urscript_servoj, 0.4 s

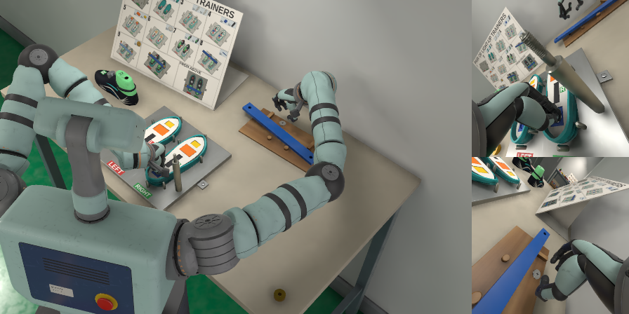R joints 78 62 -50 64 125 -79 -16, 663 -293 53, 0 0 -100, 62 79 0, 16, tips 14 19 91, 14 60 92, 5 36 63. L joints 126 35 -99 132 94 -96 158, 392 -8 47, 0 0 -100, -100 1 0, 0, tips 11 -35 102, 19 -40 105, 4 -41 105. Torso joints 163. Base. Camera -444 -414 1195, 62 15 -77, 24 -97 1
servoj([1.3565, 1.0816, -0.8654, 1.1225, 2.1771, -1.3705, -0.2803]) # right
rq_move(203) # right
set_thumb([0.014, 0.019, 0.091]) # right
set_index([0.014, 0.060, 0.092]) # right
set_middle([0.005, 0.036, 0.063]) # right
servoj([2.2009, 0.6110, -1.7199, 2.2998, 1.6399, -1.6762, 2.7544]) # left
rq_move(255) # left
set_thumb([0.011, -0.035, 0.102]) # left
set_index([0.019, -0.040, 0.105]) # left
set_middle([0.004, -0.041, 0.105]) # left
set_torso([0.163])
set_base([0.000, 0.000, 0.0000])

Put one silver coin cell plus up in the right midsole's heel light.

servoj([1.3558, 1.0837, -0.8649, 1.1251, 2.1776, -1.3702, -0.2797]) # right
set_index([0.014, 0.060, 0.091]) # right
servoj([2.2622, 0.6533, -1.6814, 2.3157, 1.7232, -1.6690, 2.7166]) # left
set_thumb([0.012, -0.037, 0.102]) # left
set_index([0.020, -0.040, 0.105]) # left
set_middle([0.003, -0.041, 0.105]) # left
set_base([0.000, 0.000, -0.0003])
